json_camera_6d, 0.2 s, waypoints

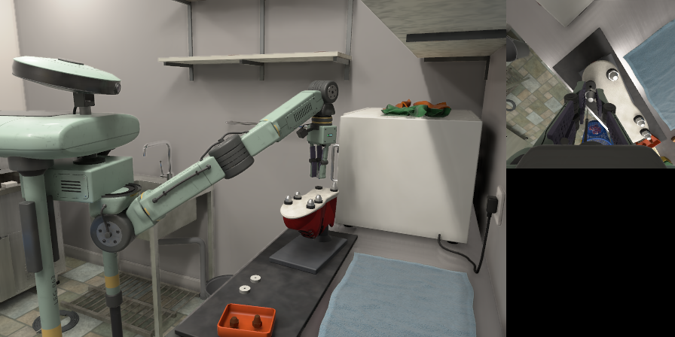R 208 11 1206, -1 98 21, 45 19 -87, 16. Base. Camera 1406, 0 -98 -21
{"arm": {"position": [0.208, 0.011, 1.206], "rotation": [0.893, -0.088, 0.442, 0.451, 0.188, -0.873], "gripper": 0.016}, "base": [0.000, 0.000, 0.000]}

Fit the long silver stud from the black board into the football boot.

{"arm": {"position": [0.208, 0.017, 1.207], "rotation": [0.893, -0.088, 0.442, 0.450, 0.188, -0.873], "gripper": 0.000}, "base": [0.000, 0.000, 0.000]}
